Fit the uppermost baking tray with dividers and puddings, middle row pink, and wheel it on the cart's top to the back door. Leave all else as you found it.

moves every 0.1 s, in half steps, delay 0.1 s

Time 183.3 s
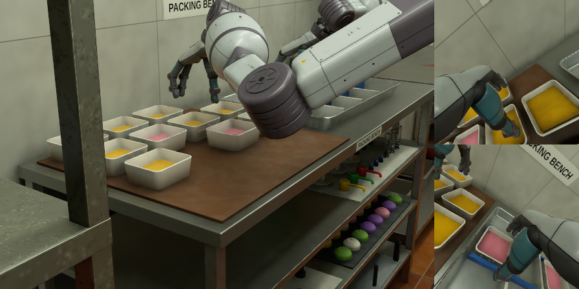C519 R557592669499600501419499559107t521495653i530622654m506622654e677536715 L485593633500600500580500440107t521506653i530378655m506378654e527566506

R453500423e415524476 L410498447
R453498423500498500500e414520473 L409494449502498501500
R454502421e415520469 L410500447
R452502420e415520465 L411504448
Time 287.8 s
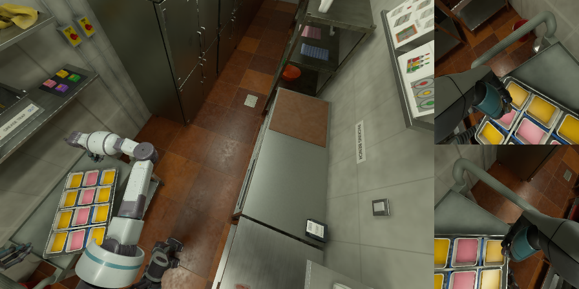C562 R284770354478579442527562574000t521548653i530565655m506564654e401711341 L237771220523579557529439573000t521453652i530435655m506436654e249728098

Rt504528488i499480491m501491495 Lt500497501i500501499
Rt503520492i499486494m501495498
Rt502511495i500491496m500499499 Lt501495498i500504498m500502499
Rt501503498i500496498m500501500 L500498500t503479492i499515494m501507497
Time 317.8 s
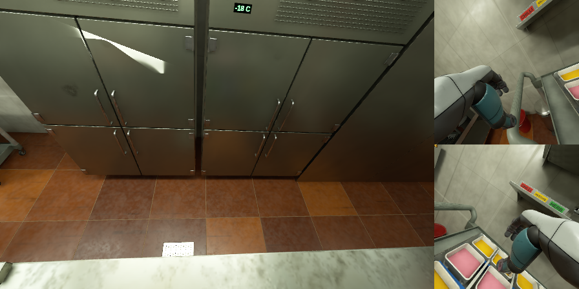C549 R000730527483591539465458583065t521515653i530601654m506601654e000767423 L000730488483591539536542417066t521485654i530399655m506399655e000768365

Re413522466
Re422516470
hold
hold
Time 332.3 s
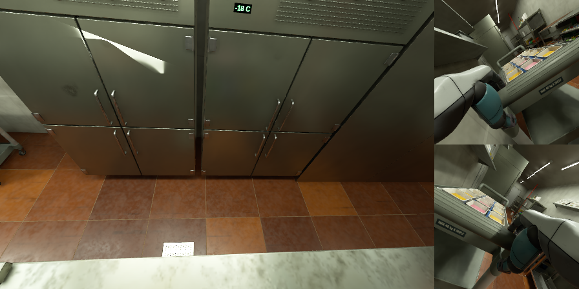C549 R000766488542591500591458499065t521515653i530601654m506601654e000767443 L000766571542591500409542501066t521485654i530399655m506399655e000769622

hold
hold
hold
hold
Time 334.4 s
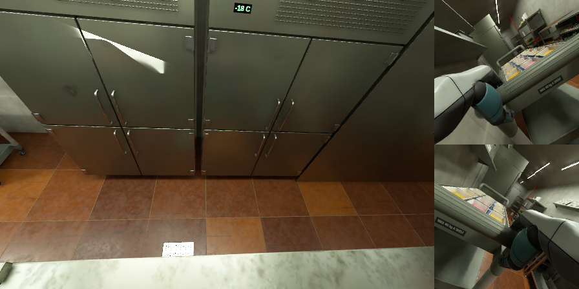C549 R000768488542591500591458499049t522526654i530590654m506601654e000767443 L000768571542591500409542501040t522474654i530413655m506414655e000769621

Rt500504500i500496500 Lt500494500i500506500m500506500
Rt500504499i500496500 Lt500494500i500506500m500506500
Rt500504499i500496500 Lt500494500i500507500m500506500
Rt499504500i500496500 Lt500494500i500507500m500506500
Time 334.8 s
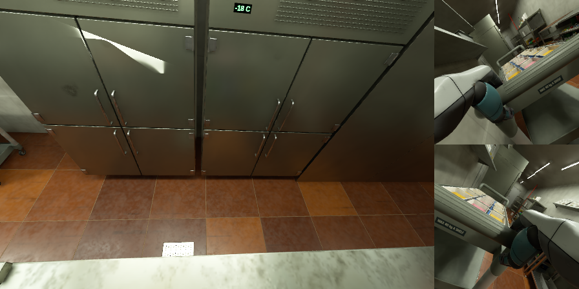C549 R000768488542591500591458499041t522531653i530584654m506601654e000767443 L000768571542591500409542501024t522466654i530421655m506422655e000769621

Rt499502500i500496500 Lt500499499i500507499m500506499
Rt500502500i500496500 Li500507499m500506499
Rt500503500i500496500 L502500499i500506500m500506500
Rt500502500i500496500
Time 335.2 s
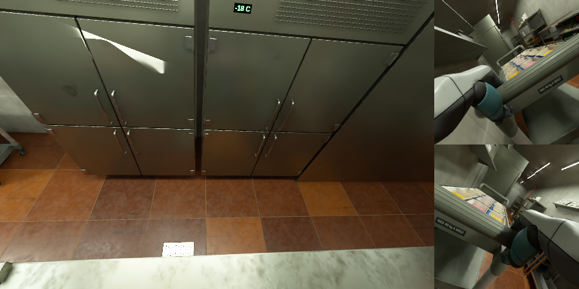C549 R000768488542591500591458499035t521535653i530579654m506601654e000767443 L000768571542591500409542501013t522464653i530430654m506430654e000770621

Rt500502500i500496500 Lm500501500
Rt500503500i500496500 Lt501489498i500505497m500502498
Ri500496500 Lt502475492i499514493m500506496
Ri500496500 Lt504461484i499522488m501511494
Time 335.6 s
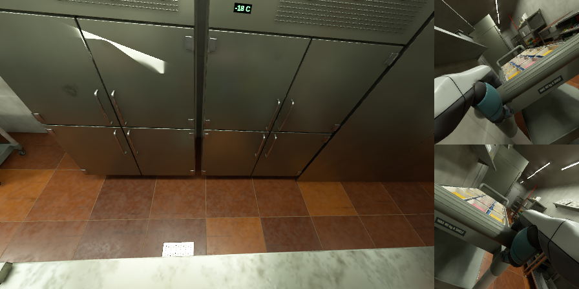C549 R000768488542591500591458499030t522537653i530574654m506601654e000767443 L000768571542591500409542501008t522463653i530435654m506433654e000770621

Rt500503500i500496500 Lt505463483i499520489m501510494
Ri500496500 Li499520489m501507496
R500502500t500498500i500496500 Lt505468485i499521489m500504498
Ri500495500 Lt505467485m500504499
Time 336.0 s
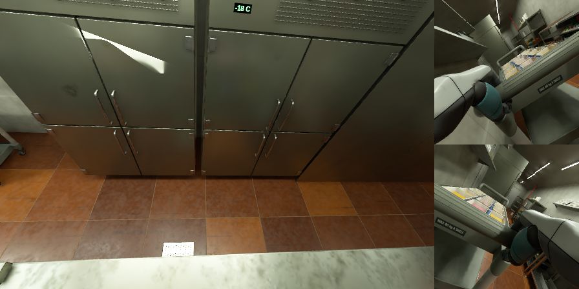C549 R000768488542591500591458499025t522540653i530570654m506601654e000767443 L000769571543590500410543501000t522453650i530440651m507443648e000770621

Rt500506499i500496499m500498500
Rt502524493i499487494m500492499
Rt504538484i499479488m500486497
R496500489t505538481i499479488m500484496 L505492488499504503500
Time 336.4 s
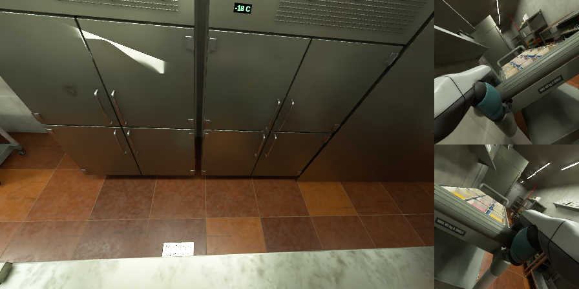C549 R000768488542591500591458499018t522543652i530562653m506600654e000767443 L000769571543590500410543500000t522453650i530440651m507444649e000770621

R491498471498504501500t506534484m500483496 L509492470
R484498454499506503500t506531485 L512492455501506502500t505466484
R477496442502508504500t506532484m499485496 L515492444502508504500i498520490
R472496438502508504500i499478489m498484496 L517492440502508504500
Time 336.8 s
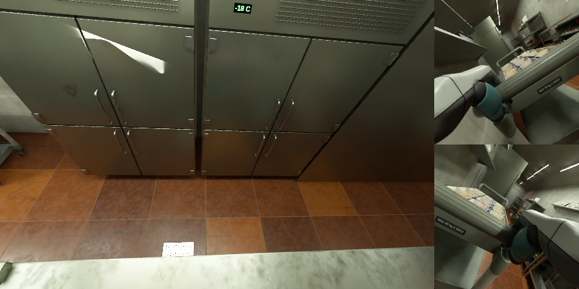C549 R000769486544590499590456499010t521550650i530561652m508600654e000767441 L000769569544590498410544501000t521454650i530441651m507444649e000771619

R470496437501508502500 L517488445502506504500
R467496440501510502500 L522486449503504505500
R464496442503510501500 L524486452503504505500
R465496444502510499500 L525486454501506506500
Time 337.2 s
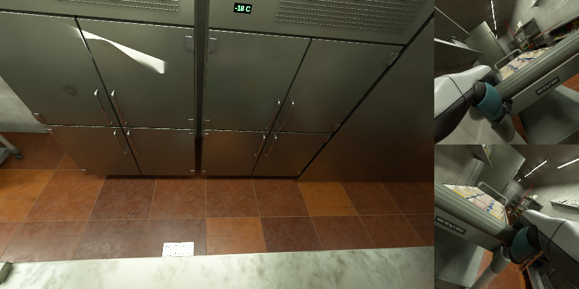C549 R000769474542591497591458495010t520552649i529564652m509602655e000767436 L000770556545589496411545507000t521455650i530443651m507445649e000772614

R466496446502510499500 L524486452500506509500
R466496450502508499500 L521486454499506507500t505463484i498519490m500503499
R467496452499508498500e468502474 L519486455501506506500i498520489
R471496464499506498500 L511486466t505464483i498522488m500504498
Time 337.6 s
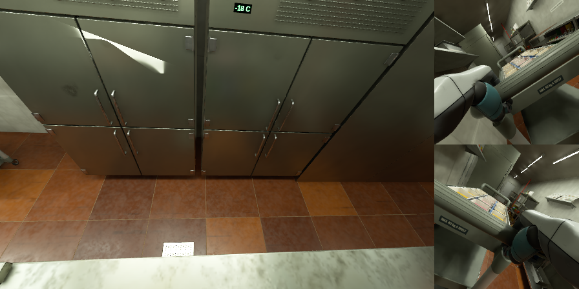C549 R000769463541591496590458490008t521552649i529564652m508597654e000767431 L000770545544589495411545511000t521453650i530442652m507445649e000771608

R480496484 Lt506464483i498524487m501505497
Rt506532484i500475488m499491498 L496484505t506464483i498524488m501505498
Ri500475488m499496499
Rt507535483m500500501 L489484517495502498500i498526487m499506497
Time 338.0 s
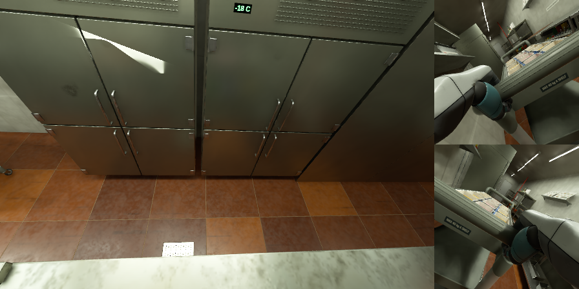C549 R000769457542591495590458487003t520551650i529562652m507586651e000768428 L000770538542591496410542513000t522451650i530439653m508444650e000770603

R504492507498500501500t507536482i499475488 Li498527486
hold
hold
Rm499499500
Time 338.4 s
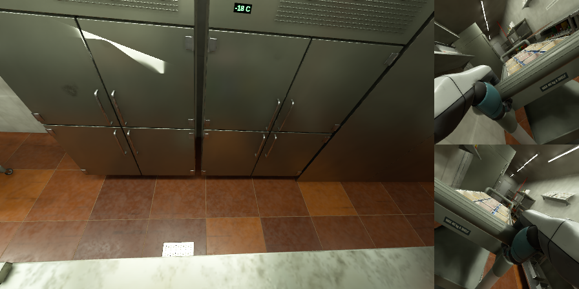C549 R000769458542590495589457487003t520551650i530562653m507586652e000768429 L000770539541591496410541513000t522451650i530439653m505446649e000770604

hold
hold
Re497508515
Re493518541
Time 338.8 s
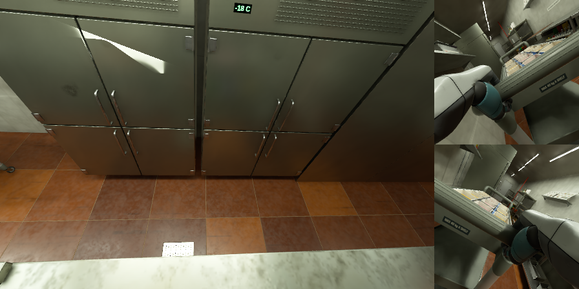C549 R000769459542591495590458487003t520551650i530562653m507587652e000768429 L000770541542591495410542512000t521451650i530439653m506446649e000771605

Re492522557
Re493522561
Re495522562
Re496518559
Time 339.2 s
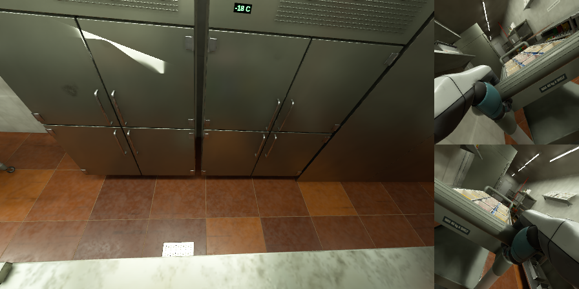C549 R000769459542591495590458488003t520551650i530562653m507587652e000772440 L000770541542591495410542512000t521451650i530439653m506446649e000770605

Re496510539
hold
Rt508536482i498473486m499499500
hold
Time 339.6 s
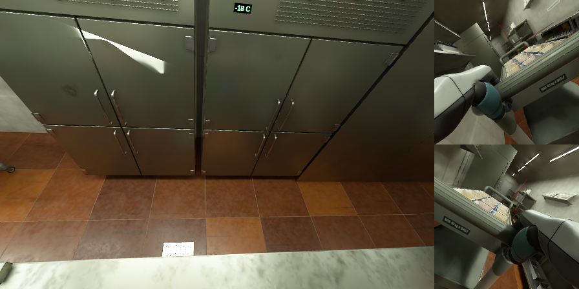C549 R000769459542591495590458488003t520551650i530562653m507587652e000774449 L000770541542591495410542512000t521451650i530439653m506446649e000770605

hold
B502500500
B510500500
B521499499
Rt508535482 B533499499
